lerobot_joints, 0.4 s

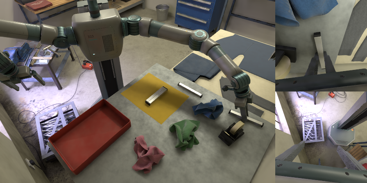R joints -15 119 17 121 -53 94 -145, 350 -439 221, -37 0 -93, 0 100 0, 128. L joints 88 52 -102 47 -98 59 -140, 770 700 19, 32 28 -90, -65 76 0, 20. Torso joints 661. Base. Camera 1181 0 887, -67 14 -73, 25 97 -5
{"right_j1.pos": -15.2, "right_j2.pos": 119.5, "right_j3.pos": 17.5, "right_j4.pos": 120.5, "right_j5.pos": -52.6, "right_j6.pos": 94.1, "right_j7.pos": -145.2, "right_grip.pos": 100, "left_j1.pos": 88.3, "left_j2.pos": 52.4, "left_j3.pos": -102.0, "left_j4.pos": 46.7, "left_j5.pos": -97.8, "left_j6.pos": 59.3, "left_j7.pos": -139.6, "left_grip.pos": 15, "t1.pos": 661.0, "forward.pos": 0.0, "left.pos": 0.0, "turn_left.pos": 0.0}

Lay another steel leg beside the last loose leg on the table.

{"right_j1.pos": -15.1, "right_j2.pos": 119.4, "right_j3.pos": 17.4, "right_j4.pos": 120.6, "right_j5.pos": -52.6, "right_j6.pos": 94.1, "right_j7.pos": -145.2, "right_grip.pos": 100, "left_j1.pos": 91.1, "left_j2.pos": 53.7, "left_j3.pos": -102.1, "left_j4.pos": 49.6, "left_j5.pos": -98.7, "left_j6.pos": 61.9, "left_j7.pos": -138.6, "left_grip.pos": 0, "t1.pos": 661.1, "forward.pos": 0.0, "left.pos": 0.0, "turn_left.pos": 0.0}
